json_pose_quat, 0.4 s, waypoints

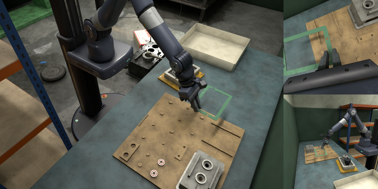R 672 -63 125, 51 -2 -86, -5 -100 0, 13. Base. Camera 800 -662 811, -39 56 -73, 82 58 0
{"arm": {"position": [0.672, -0.063, 0.125], "rotation": [0.006, 0.965, -0.024, 0.262], "gripper": 0.013}, "base": [0.000, 0.000, 0.000]}

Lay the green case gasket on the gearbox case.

{"arm": {"position": [0.558, 0.026, 0.161], "rotation": [0.014, 0.964, -0.047, 0.260], "gripper": 0.000}}
